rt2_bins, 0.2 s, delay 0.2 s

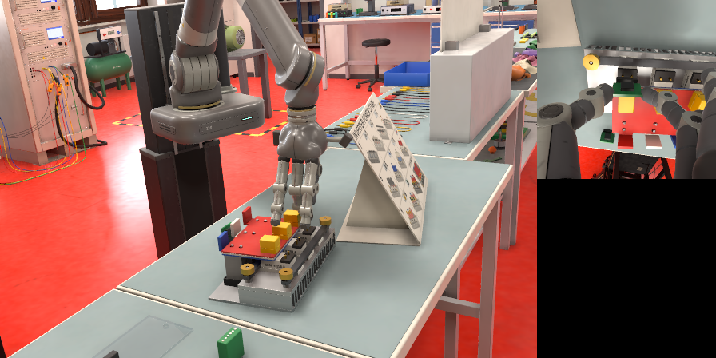R 611 -61 142, -1 -1 -100, 53 -85 0, 33, tips 0 -28 175, 30 99 175, 0 28 178, -30 105 172. Base. Camera 1519 -767 606, -78 53 -34, 58 81 -8

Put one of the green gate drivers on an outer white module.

0 128 128 128 128 128 128 224 128 128 128 128 128 128 128 128 128 128 128 128 128 128 128
